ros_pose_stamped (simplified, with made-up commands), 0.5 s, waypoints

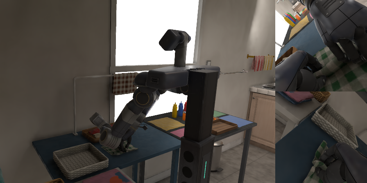R 346 94 15, 1 7 -100, 15 99 7, 1, tips 16 43 122, 21 59 125, 4 59 125, -13 57 122, -28 58 110. L 469 83 15, -1 -8 -100, 14 99 -8, 2, tips 16 -44 121, 21 -60 124, 4 -61 124, -12 -58 122, -27 -60 109. Base. Camera -634 997 706, 68 -70 -22, -71 -70 4
right_pose: {position: {x: 0.3462, y: 0.0939, z: 0.0152}, orientation: {x: 0.074, y: 0.997, z: 0.035, w: 0.001}}
right_gripper: {position: 0.0010}
right_thumb: {thumb_x: 0.0159, thumb_y: 0.0430, thumb_z: 0.1217}
right_index: {index_x: 0.0211, index_y: 0.0590, index_z: 0.1247}
right_middle: {middle_x: 0.0037, middle_y: 0.0591, middle_z: 0.1245}
right_ring: {ring_x: -0.0127, ring_y: 0.0567, ring_z: 0.1220}
right_little: {little_x: -0.0276, little_y: 0.0584, little_z: 0.1096}
left_pose: {position: {x: 0.4690, y: 0.0828, z: 0.0148}, orientation: {x: -0.072, y: -0.997, z: 0.038, w: 0.001}}
left_gripper: {position: 0.0017}
left_thumb: {thumb_x: 0.0161, thumb_y: -0.0440, thumb_z: 0.1209}
left_index: {index_x: 0.0205, index_y: -0.0601, index_z: 0.1243}
left_middle: {middle_x: 0.0041, middle_y: -0.0612, middle_z: 0.1238}
left_ring: {ring_x: -0.0124, ring_y: -0.0583, ring_z: 0.1215}
left_little: {little_x: -0.0272, little_y: -0.0603, little_z: 0.1094}
base: {forward: 0.0000, left: 0.0000, turn_left: 0.000}

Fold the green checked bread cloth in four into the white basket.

right_pose: {position: {x: 0.3467, y: 0.0943, z: 0.0299}, orientation: {x: 0.074, y: 0.997, z: 0.035, w: 0.001}}
right_gripper: {position: 0.0000}
right_thumb: {thumb_x: 0.0170, thumb_y: 0.0536, thumb_z: 0.1179}
right_index: {index_x: 0.0201, index_y: 0.0500, index_z: 0.1220}
right_middle: {middle_x: 0.0042, middle_y: 0.0555, middle_z: 0.1234}
right_ring: {ring_x: -0.0127, ring_y: 0.0549, ring_z: 0.1220}
right_little: {little_x: -0.0276, little_y: 0.0569, little_z: 0.1096}
left_pose: {position: {x: 0.4687, y: 0.0836, z: 0.0293}, orientation: {x: -0.071, y: -0.997, z: 0.036, w: 0.002}}
left_gripper: {position: 0.0000}
left_thumb: {thumb_x: 0.0171, thumb_y: -0.0514, thumb_z: 0.1180}
left_index: {index_x: 0.0204, index_y: -0.0531, index_z: 0.1222}
left_middle: {middle_x: 0.0041, middle_y: -0.0573, middle_z: 0.1232}
left_ring: {ring_x: -0.0124, ring_y: -0.0571, ring_z: 0.1215}
left_little: {little_x: -0.0272, little_y: -0.0593, little_z: 0.1094}
base: {forward: 0.0001, left: 0.0001, turn_left: 0.000}
